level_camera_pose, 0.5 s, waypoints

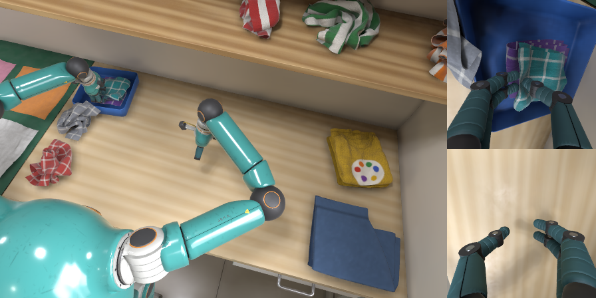R -30 925 579, -14 99 7, 19 -4 98, 39, tips 0 -29 146, 12 28 147, -12 28 147. L -446 1008 886, 5 94 34, 14 -34 93, 4, tips 0 10 144, 12 -11 145, -12 -11 146. Base. Camera 1842, 5 84 53, 100 -6 0
R493731395486599507519496598039t500500500i500500500m500500500 L389752472505594534514466593004t500500500i500500500m500500500 B500500500

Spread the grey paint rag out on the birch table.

Ri500499500 L388745470503596527513473595022t500510502i500492501m500493501
